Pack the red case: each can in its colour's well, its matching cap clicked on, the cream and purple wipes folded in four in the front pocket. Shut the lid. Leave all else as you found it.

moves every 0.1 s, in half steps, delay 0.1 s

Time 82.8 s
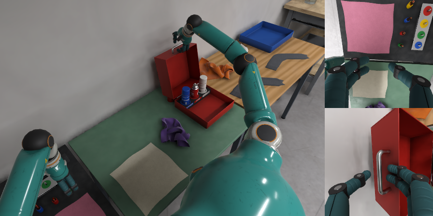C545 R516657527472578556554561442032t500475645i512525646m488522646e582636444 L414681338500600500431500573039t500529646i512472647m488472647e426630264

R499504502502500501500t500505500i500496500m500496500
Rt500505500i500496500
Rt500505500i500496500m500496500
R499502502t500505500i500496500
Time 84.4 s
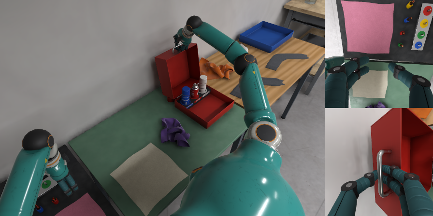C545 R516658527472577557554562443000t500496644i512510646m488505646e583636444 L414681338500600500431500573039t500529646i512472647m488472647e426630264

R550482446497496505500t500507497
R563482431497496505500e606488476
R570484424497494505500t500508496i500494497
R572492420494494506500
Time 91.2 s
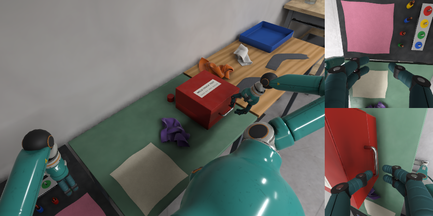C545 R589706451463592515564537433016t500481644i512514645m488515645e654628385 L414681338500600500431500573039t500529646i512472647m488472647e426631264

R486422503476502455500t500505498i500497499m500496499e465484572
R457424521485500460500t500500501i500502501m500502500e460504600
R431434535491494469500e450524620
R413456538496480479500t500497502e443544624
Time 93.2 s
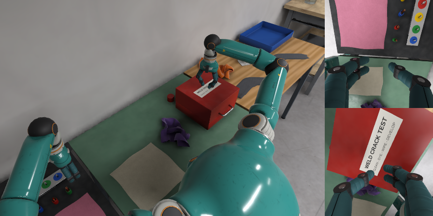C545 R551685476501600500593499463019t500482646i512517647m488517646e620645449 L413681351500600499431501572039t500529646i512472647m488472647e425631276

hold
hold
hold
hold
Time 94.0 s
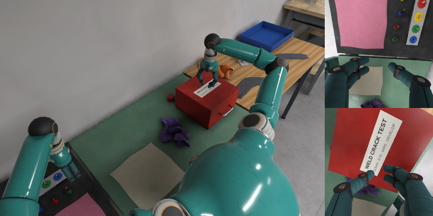C545 R551684474500600500594500465019t500482646i512517647m488518646e620645448 L413681350500600500431500572039t500529646i512472647m488472647e425631276

R442504514500460500500t500480500i500520500m500520500
R434502516500452500500t500480500i500520500m500520500
R430502518500448500500e432514526
R428504522500448500500e432494519
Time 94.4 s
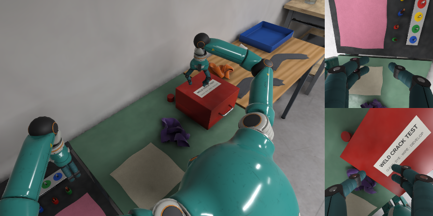C545 R538684477500600500600500497058t500461646i512537647m488537646e608650455 L413681350500600500431500572039t500529646i512472647m488472647e425631276

R429506536500448500500e427492516
R429508550500448500500e422494513
R428508564501448503500e411498511
R429512574501450503500e403504506
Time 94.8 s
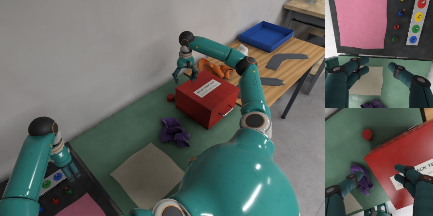C545 R522685486501600499593500536066t500458646i512541647m488541646e591649459 L413681350500600500431500572039t500529646i512472647m488472647e425631276

R431522578502452501500
R436528571502456501500
R456550548502470501500
R480574525504484500500
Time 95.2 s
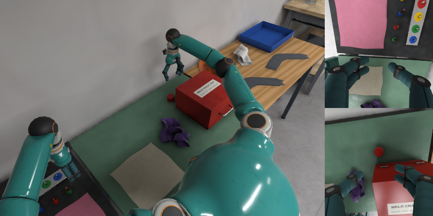C545 R507690501500600499575501566066t500458646i512541647m488541646e568650458 L413681350500600500431500572039t500529646i512472647m488472647e425631276

R495590511
R500590504502498501500
R502576501
R501558498
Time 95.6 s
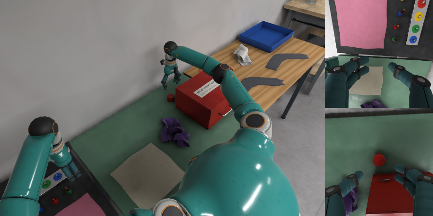C545 R506709503500600500572500569066t500458646i512541647m488541646e565658459 L414681350500600500431500572039t500529646i512472647m488472647e425631276

R500532500
R500512500
hold
hold
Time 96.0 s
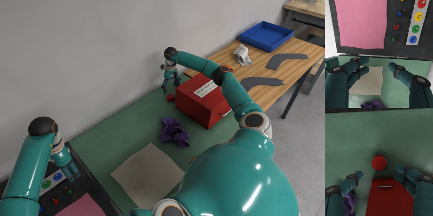C545 R506715503500600500572500569066t500458646i512541647m488541646e566662459 L413681350500600500431500572039t500529646i512472647m488472647e425631276

R500518500t500503500i500497500m500497500
R500540500t500505500i500495500m500495500
R501558498
R500564500t500505500i500495500m500495500
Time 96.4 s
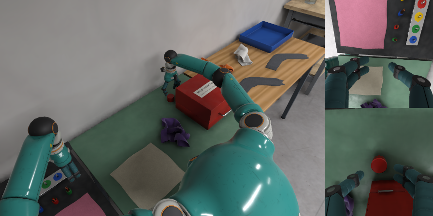C545 R506723503500600500572500569059t500462646i512537647m488537646e567666459 L413681350500600500431500572039t500529646i512472647m488472647e425631276

R500558500t500505500i500495500m500495500
R500544500t500505500i500495500m500495500
R501524498t500505500i500495500m500495500
Rt500505500i500495500m500495500
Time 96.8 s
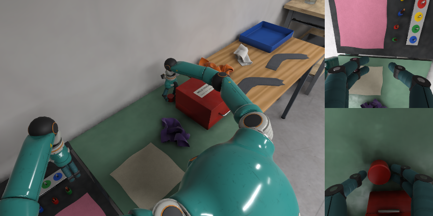C545 R505732503500600500572500569049t500466646i512533647m488533646e566670459 L413681350500600500431500572039t500529646i512472647m488472647e425631276

Rt500506500i500495500m500495500
Rt500506500i500495500m500495500
Rt500506500i500495500m500495500
Rt500500499i500499499m500495500
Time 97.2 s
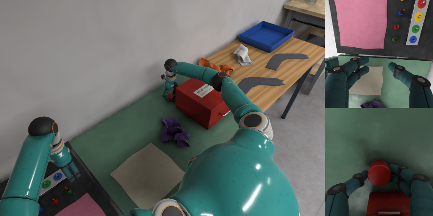C545 R506732503500600500572500569039t500472646i512529647m488527646e567671459 L413681350500600500431500572039t500529646i512472647m488472647e425631276

Rt500502499i500498499m500500501
Rt500511497i500492498m500495499
Rt500520494i500486497m500489497
Rt500525491i500481495m500483494
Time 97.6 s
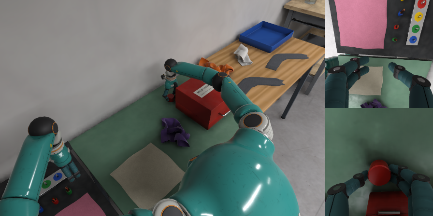C545 R506732503500600500572500569036t500474645i512528647m488526647e567671459 L413681350500600500431500572039t500529646i512472647m488472647e425631276

Ri500480494m500483494
Ri500480494m500482494
R499498502
R495478504
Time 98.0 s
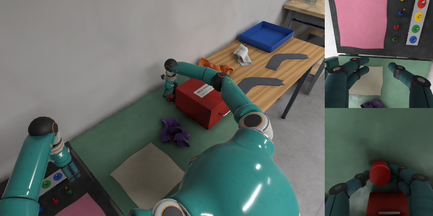C545 R506732503500600500572500569033t500476645i512527646m488524646e567671459 L413681350500600500431500572039t500529646i512472647m488472647e425631276

R487460502
R465454481
R441464454
R425476438
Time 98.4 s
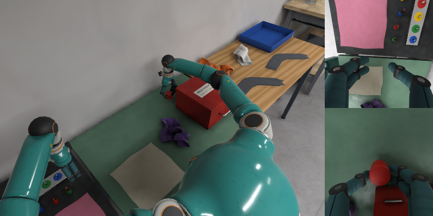C545 R500724500500600500572500569033t500476645i512527646m488524646e564667458 L414681350500600500431500572039t500529646i512472647m488472647e425631276

R424490430
R431506425
R443520428
R465530446
